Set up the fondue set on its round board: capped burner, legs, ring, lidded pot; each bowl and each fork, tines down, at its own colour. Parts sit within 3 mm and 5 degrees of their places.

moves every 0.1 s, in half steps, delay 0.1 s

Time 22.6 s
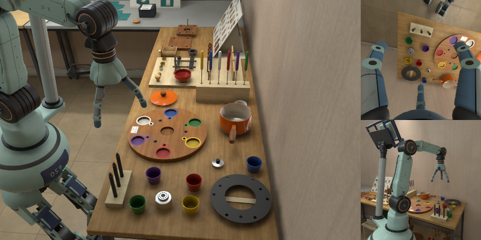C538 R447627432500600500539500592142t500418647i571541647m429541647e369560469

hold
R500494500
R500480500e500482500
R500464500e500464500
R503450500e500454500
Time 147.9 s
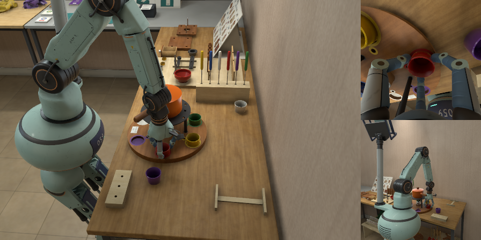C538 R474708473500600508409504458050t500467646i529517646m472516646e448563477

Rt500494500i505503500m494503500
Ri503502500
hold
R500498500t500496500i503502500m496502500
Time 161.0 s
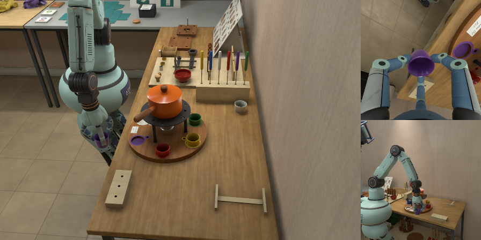C538 R416696479505600502600495491046t500469646i527516646m473515646e416560524

B501509500
B501509500
B500508500
B500508500
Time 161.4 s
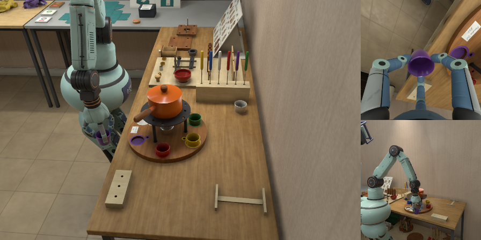C538 R417696483505600502600495491046t500469646i527516646m473515646e417560527

B501507500
B501506500
B501505500
B500505500
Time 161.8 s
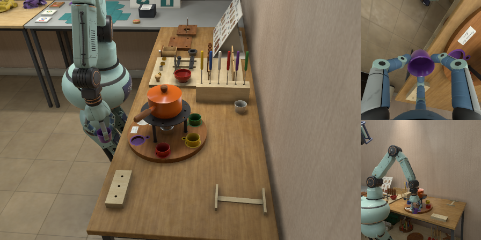C538 R418696486505600502600495491046t500469646i527516646m473515646e418560531

B500504500
B500503500
hold
hold
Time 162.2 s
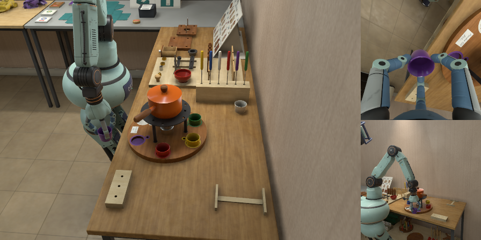C538 R418696488505600502599495491046t500469646i527516646m473515646e418560532

hold
hold
hold
hold
hold
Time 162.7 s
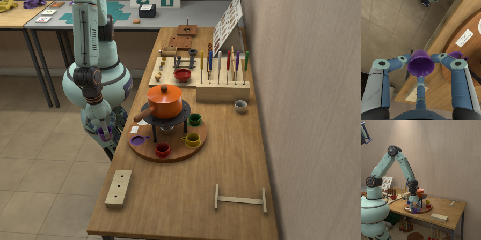C538 R418696488505600502600495491046t500469646i527516646m473515646e418560532

hold
hold
hold
hold
hold
Rt500517493i482487492m518490493
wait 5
R513498502500492500500
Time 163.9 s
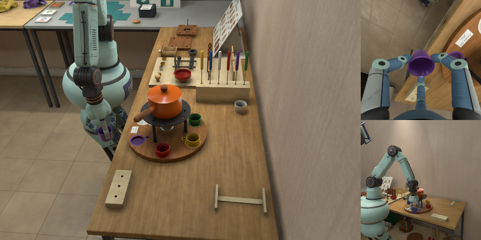C538 R418696488505600502600495491046t500469646i528516646m473516646e418560532

R529500504501484498500
R548504505500476497500
R561510507500468497500
R567514506501464496500m517488493
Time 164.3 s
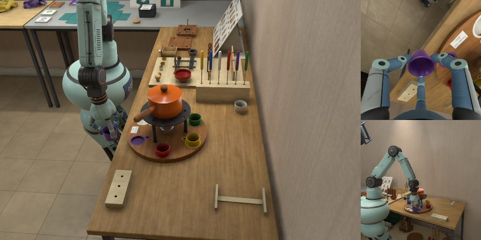C538 R424697488506600502600494502046t500469646i528516646m473516646e421560533

R569516507501462496500
R565518509501464496500
R559516510501468496500
R546514508501474496500
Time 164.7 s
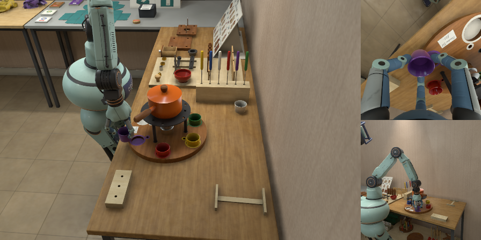C538 R438700490507600505595492529046t500469646i528515646m473516646e428563532

R530512507500484497500
R514506505500492497500
hold
hold
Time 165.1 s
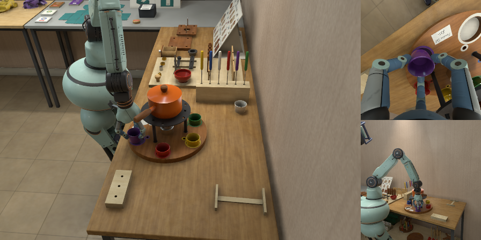C538 R445703492509599506590490542046t500469646i527515646m473516646e432565531

hold
R507508505499500502500
R514514508499500504500
R511516505
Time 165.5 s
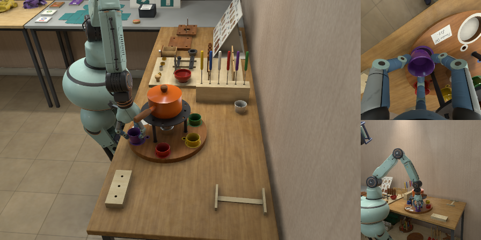C538 R446704492508600505590490542046t500469646i527515646m473516646e434566531

R503518502
R499518502
R500516500
hold
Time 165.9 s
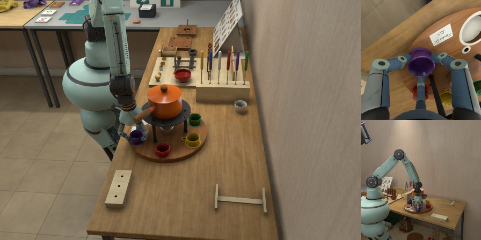C538 R447707493507600506590491542046t500469646i527515646m473516646e435568529

R500502500
hold
hold
R500502500t500509497i490494497m509494497
Rt500499500i499500500m501500500
